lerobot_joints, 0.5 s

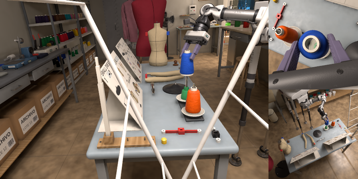R joints -67 103 73 123 104 87 -73, 743 51 247, 56 15 -82, 25 -97 -1, 54. Torso joints 602. Base. Camera 1212 851 467, -22 -90 -38, -96 27 -8
{"j1.pos": -66.7, "j2.pos": 103.3, "j3.pos": 72.9, "j4.pos": 122.9, "j5.pos": 103.6, "j6.pos": 86.7, "j7.pos": -72.9, "grip.pos": 49, "t1.pos": 602.1, "forward.pos": 0.0, "left.pos": 0.0, "turn_left.pos": 0.0}

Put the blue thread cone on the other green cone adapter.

{"j1.pos": -66.8, "j2.pos": 97.8, "j3.pos": 83.4, "j4.pos": 127.0, "j5.pos": 114.3, "j6.pos": 82.4, "j7.pos": -77.3, "grip.pos": 40, "t1.pos": 602.1, "forward.pos": 0.2, "left.pos": 0.1, "turn_left.pos": 0.0}
